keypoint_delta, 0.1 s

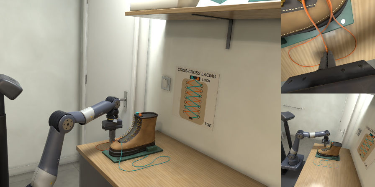R -131 608 1473, 3 100 -2, -84 1 -55, 3. Base. Camera 642, 1 21 98, 100 -6 0

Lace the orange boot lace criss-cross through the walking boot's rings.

R500515504488500502496499507 B500500500
